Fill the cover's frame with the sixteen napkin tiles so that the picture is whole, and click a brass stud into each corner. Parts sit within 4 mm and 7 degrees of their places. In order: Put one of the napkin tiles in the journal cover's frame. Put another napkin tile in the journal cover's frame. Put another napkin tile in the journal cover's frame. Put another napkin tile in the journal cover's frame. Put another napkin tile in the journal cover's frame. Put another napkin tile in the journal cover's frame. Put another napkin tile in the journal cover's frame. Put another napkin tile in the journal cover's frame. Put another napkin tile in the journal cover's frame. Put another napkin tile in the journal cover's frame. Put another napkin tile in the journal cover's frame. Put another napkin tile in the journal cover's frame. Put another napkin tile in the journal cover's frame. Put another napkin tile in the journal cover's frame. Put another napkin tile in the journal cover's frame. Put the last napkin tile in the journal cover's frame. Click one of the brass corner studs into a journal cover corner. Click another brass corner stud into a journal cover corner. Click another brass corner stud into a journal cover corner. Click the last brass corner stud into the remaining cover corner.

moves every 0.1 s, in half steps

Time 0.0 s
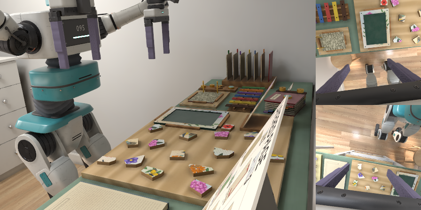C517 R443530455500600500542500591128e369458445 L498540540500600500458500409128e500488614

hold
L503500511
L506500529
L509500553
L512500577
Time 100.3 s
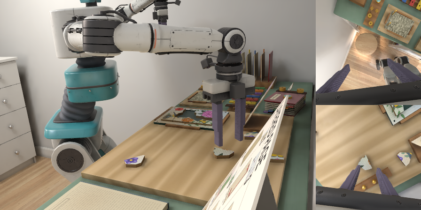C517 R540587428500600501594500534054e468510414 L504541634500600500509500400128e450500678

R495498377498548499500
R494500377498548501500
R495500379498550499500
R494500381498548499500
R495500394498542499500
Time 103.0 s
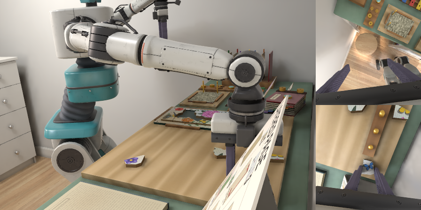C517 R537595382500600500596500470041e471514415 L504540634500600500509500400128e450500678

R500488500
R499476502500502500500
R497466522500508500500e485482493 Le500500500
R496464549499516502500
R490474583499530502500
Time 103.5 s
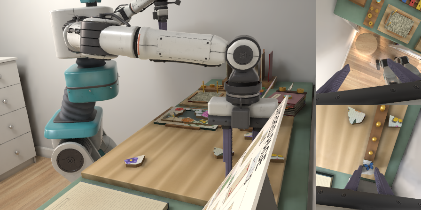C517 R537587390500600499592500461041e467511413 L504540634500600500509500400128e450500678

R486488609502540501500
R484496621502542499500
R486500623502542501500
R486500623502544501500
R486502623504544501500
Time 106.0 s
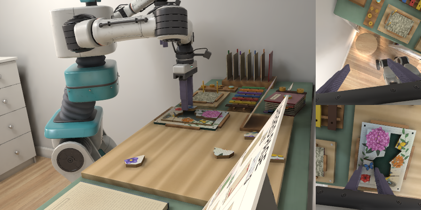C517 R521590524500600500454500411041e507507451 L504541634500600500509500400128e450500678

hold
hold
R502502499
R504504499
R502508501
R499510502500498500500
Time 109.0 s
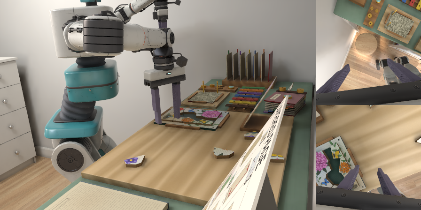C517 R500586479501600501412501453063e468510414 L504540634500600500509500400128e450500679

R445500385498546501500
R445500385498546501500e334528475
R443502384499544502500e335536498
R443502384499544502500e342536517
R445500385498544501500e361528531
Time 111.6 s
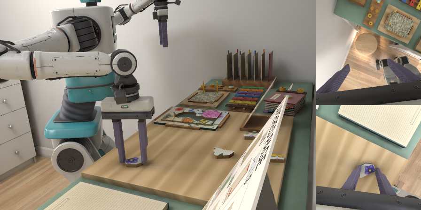C517 R475595429500600500402500519049e401521417 L504540634500600500509500400128e450500678

R500488500500500500490
R501478504500498500490
R510468522500490500500
R526464546502476501500e541502481
R545474579502458501500e585494467
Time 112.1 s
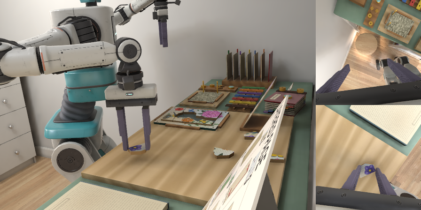C517 R479587437500600500400500505049e405521415 L504541634500600500509500400128e450500678

R560488604500446500500e623486460
R566496614500440500500
R566498614502438501500
R565500616502440501500
R567500617502440499500
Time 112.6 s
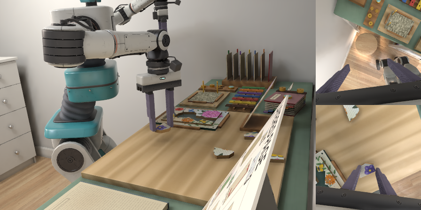C517 R497586468499600499414498449049e448513408 L504540634500600500509500400128e450500678

R566502618502438499500
R567500617502438499500
R567500617502440499500e636476581
R566500614502442499500e617476590
R561500602502446499500
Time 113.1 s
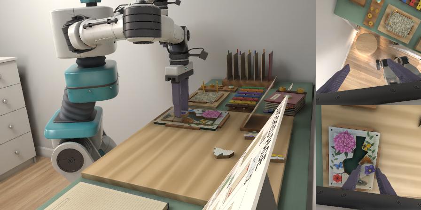C517 R515587500499600499456498410049e489506428 L504541634500600500509500400128e450500678

R551500587502454499500
R538508562502468499500
R524516539502480499500
R511518518
R505516504
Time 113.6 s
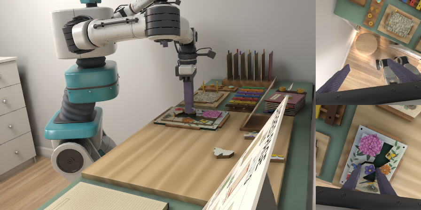C517 R522589512499600499477499403049e501507442 L504540634500600500509500400128e450501678

hold
hold
R500500500
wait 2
R500502500500498500500
R500504500
R500506500
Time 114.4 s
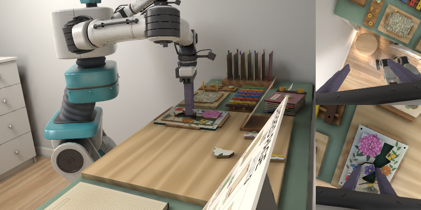C517 R523591512500600500477500403049e501507442 L504540634500600500509500400128e450501678

R500508500
R500508500
R502508501
hold
R501502502
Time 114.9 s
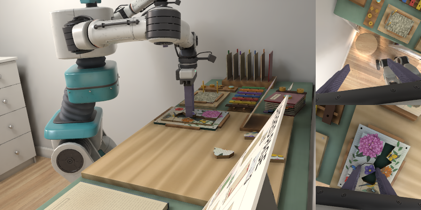C517 R523593512500600500477500403049e502508442 L504540634500600500509500400128e450501678

hold
R502500501500500500510
R500500500500500500506
hold
hold
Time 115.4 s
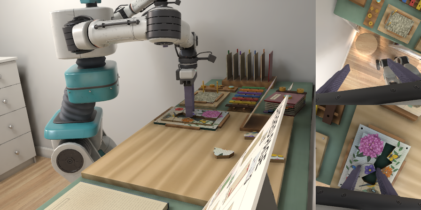C517 R523593512500600500477500403058e502508443 L504540634500600500509500400128e450501678

hold
hold
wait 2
R500490500
R501478496500502500515
R503472478500518500500
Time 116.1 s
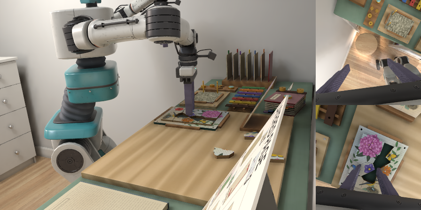C517 R523590511500600500475500403056e501507442 L504541634500600500509500400128e450501678

R504470453500540500500
R511482424500566500500
R517494403500586500500e444498437
R526500399500588500500e444500443
R535500406500584500500e454502459
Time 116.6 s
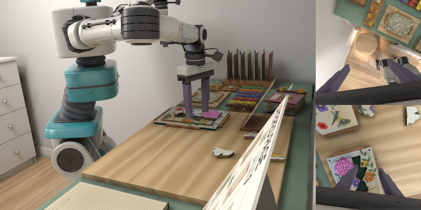C517 R528586488500600501418500443070e488506427 L504540634500600500509500400128e450500678

R543502413499578502500
R552500418498570499500
R561500424498562499500
R570500429498556499500
R579502438498548499500
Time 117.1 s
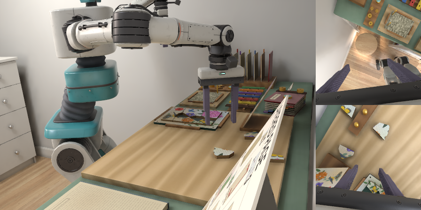C517 R544587466499600500400499503070e483508423 L504540634500600500509500400128e450500679

R585500447498540499500
R582498456499530498500
R575502466499518498500
R556512480499508498500
R538522491
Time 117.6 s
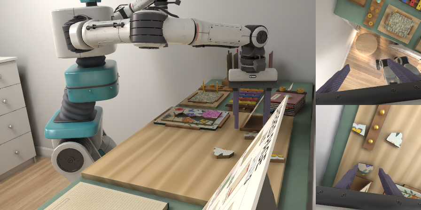C517 R563588456499600500403499524070e493509431 L504541634500600500509500400128e450500678

R520522496
R506516500e505498506
R500508500500500500500
hold
hold
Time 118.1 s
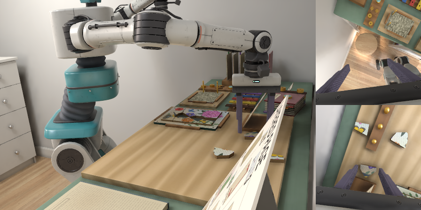C517 R565591456500600500403500524070e495510433 L504540634500600500509500400128e450500678

R499508502
R499516502
R501516502
R502512501
R500508500499500498500
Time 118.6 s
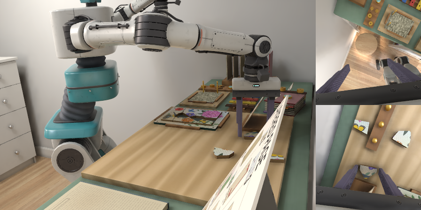C517 R565595456500600500403500523070e495511434 L504540634500600500509500400128e450500678

R500504500499500498460
R500500500500500500460
R500498500500500500460
R500500500500500500460
R500500500500500500490
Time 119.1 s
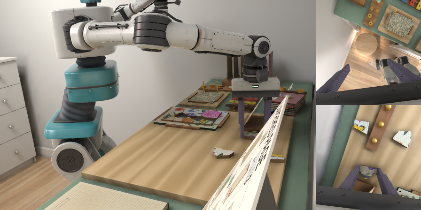C517 R565595456501600499403501524057e495511433 L504540634500600500509500400128e450500678

R500500500500500500490
R500498500500500500490
R500488500
R496476501500498500500
R470468501500484500500
R441464501500464500500
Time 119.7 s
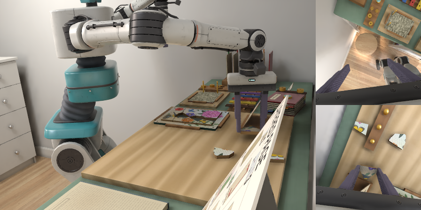C517 R560589456501600499401501514057e492509431 L504541634500600500509500400128e450500678

R408474507501440502500
R383488519501420502500
R382496531499410502500
R392498540499408502500
R408500556501410502500
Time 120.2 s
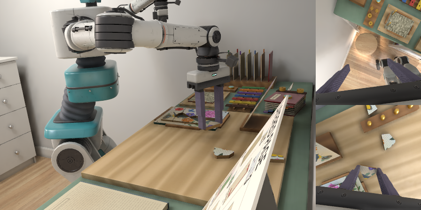C517 R531586464502600500420501440057e474509417 L504540634500600500509500400128e450500678

R421502568501410504500e493496496
R436502579499408504500e520492510
R449502591499408502500e542492525
R462502605501410502500e564492543
R476500614502412501500e579488562
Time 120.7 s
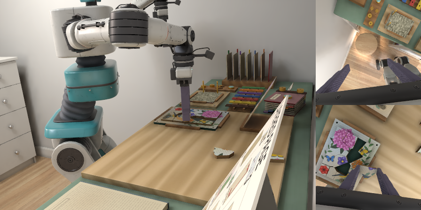C517 R517586490500600499496499400057e482507422 L504540634500600500509500400128e450500679

R489500612502422501500e580488568
R499502600502434501500e572492574
R503508574502452501500
R504514547502472501500
R504518522502488501500
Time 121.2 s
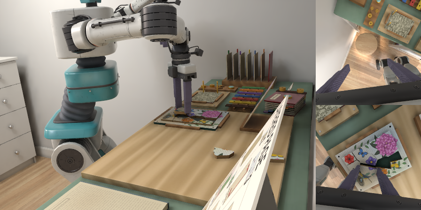C517 R517589511500600500543500410057e499506439 L504540634500600500509500400128e450500678

R503516505
R500510500
hold
hold
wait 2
R499502498
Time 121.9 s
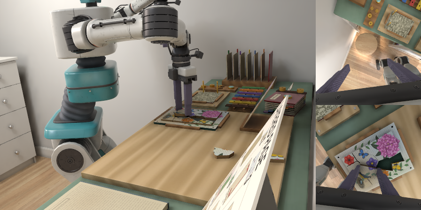C517 R517591511500600500543500410057e500507440 L504540634500600500509500400128e450500678

R499506498
R500510500
R500508500
R500506500
R500504500
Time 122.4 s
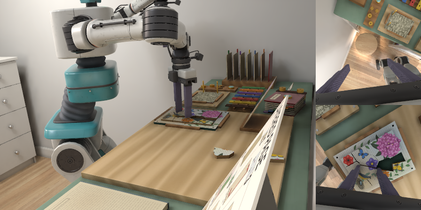C517 R516593511500600500543500410057e500508439 L504540634500600500509500400128e450500678

R499502502
hold
R500500500500498500510
R500500500500498500506
hold
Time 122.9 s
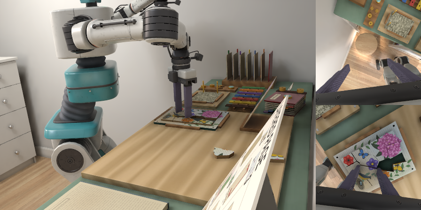C517 R516593511500600500544500410057e500508440 L504540634500600500509500400128e450500678

hold
hold
hold
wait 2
R500490500
R501478496500502500493
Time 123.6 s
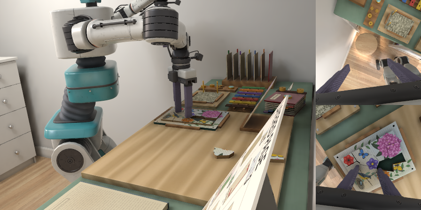C517 R516592511500600500544500410063e500508440 L504540634500600500509500400128e450500678

R506472475500510500500
R512472447500520500500
R521482410500534500500
R529494383500544500500
R533500372500548500500e422504434
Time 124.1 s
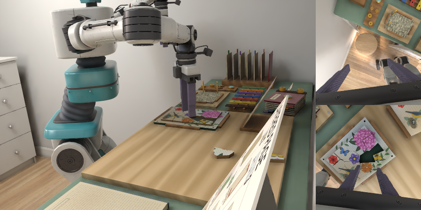C517 R521586492500600501520501402056e487507426 L504540634500600500509500400128e450501678

R531502369498550499500
R531502369498550499500
R531500369498550501500
R533500372498548499500
R532500374498548499500
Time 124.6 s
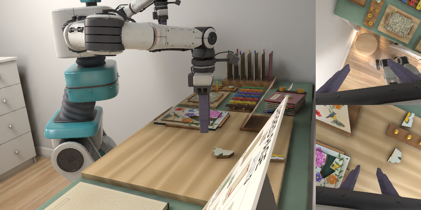C517 R529586459500600501476501403056e467510414 L504541634500600500509500400128e450500679

R529500385498544499500
R525502403498536499500
R518512432498526499500
R510520459498516499500
R506522481
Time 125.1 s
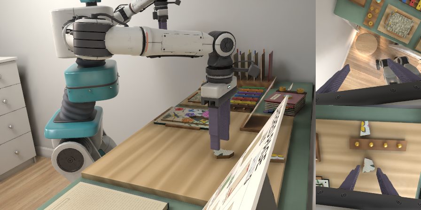C517 R535589432500600501444500417056e463511412 L504540634500600500509500400128e450500679

R504516495
R502508501
R499504502
hold
hold
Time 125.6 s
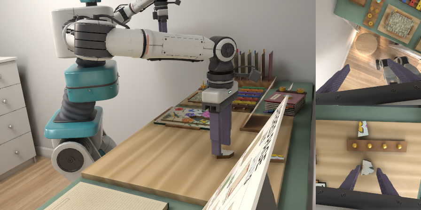C517 R535591432500600500444500417056e464512412 L504540634500600500509500400128e450500678

R500506500
R500514500
R502516501
R502512501
R500506500
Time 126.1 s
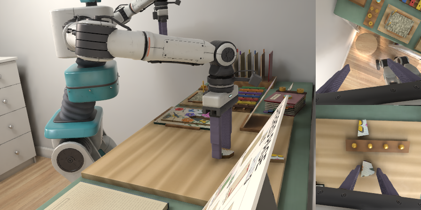C517 R535594432500600500444500417056e464512413 L504540634500600500509500400128e450500678

R500502500500500500460
R500502500500500500460
R499502502500500500460
hold
R500498500
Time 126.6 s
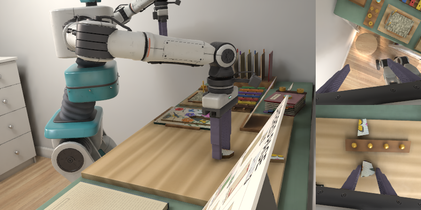C517 R535595432500600500444500417044e464512413 L504540634500600500509500400128e450500678

R500498500500500500460
R500498500500500500490
R500488500500500500490
R499476502500498500490
R497468516500484500500e498488499 Le500502500
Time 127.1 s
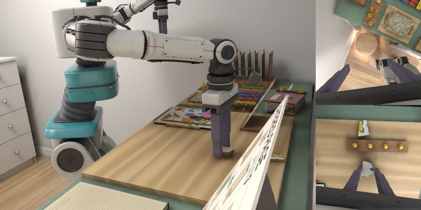C517 R535592432500600500445500417043e464512412 L504540634500600500509500400128e450500678

R496466532500464500500
R495474557500438500500
R494488575500418500500
R492496581500410500500
R491500583501410502500
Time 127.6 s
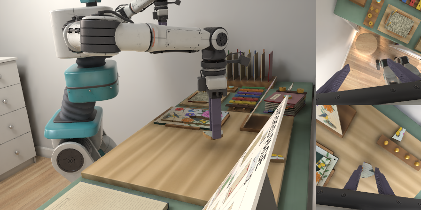C517 R534586449501600499504499400043e468510414 L504540634500600500509500400128e450500678

R491500585501410502500e535490517
R491500583502408501500e538490520
R491500583502408501500e536492519
R491500583502410501500e541490525
R491500583500410500500
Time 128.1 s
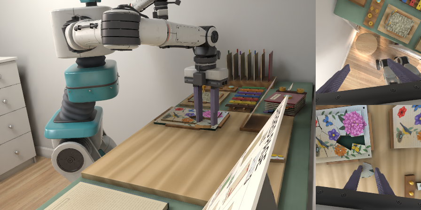C517 R531587472500600500580500440043e479507420 L504541634500600500509500400128e450501678

R491500583500410500500
R490500583502410501500
R492500581502410501500
R492500573502420501500
R494502561502432501500
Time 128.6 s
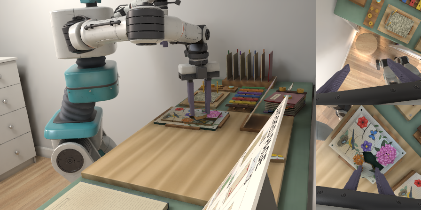C517 R529587494500600500598500520043e492507431 L504540634500600500509500400128e450501678

R495508543502452501500e523494526
R498514527500472500500e517496520
R500516513500486500500
R499516502
R498510499
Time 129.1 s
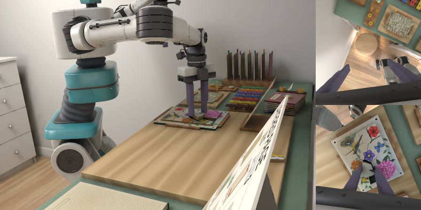C517 R529590501499600500589501545043e496507435 L504540634500600500509500400128e450501678

hold
R500500500
hold
hold
R499500504501498498500
R498502508
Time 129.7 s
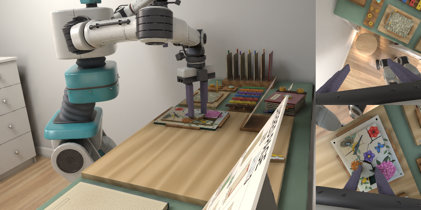C517 R528590502500600500589500546043e496507435 L504540634500600500509500400128e450501678

R498506506
R499508502
R500510500
R500510500
hold
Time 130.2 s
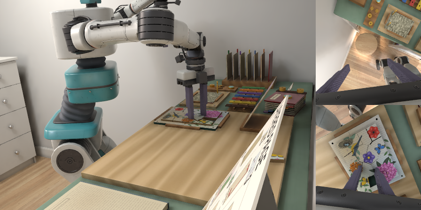C517 R528593502500600500589500546043e497508436 L504540634500600500509500400128e450501678

R501502498500500500510
R501500498500500500506
hold
hold
hold
hold
